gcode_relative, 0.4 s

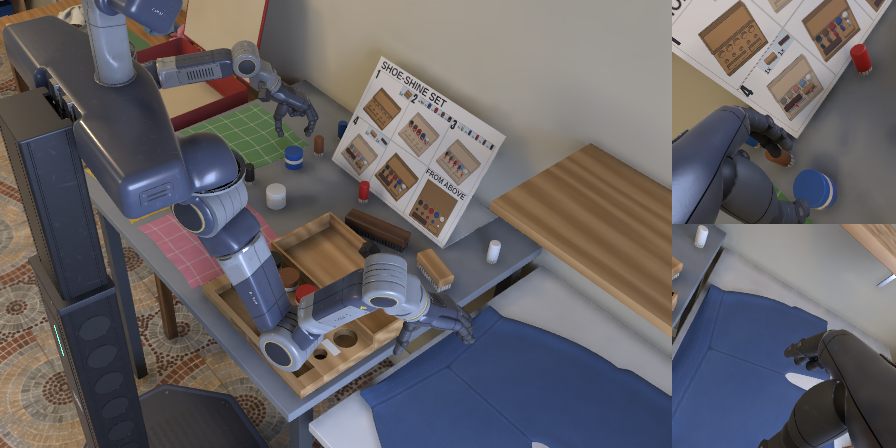R 330 -520 224, 0 0 -100, 98 -17 0, 96, tips 15 -12 123, 21 106 124, 4 106 125, -13 107 122, -28 104 102. L 543 241 119, -1 -1 -100, -93 38 0, 52, tips 15 -13 125, 24 -80 126, 7 -80 126, -10 -40 66, -22 -39 59. Base. Camera -339 -1125 1290, 44 59 -67, 82 -57 4

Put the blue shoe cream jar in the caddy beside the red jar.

T1 G91 G1 X0.0 Y0.4 Z0.2
T2 G91 G1 X4.7 Y8.3 Z-28.9 A0.0 B0.0 C0.4 S52.0
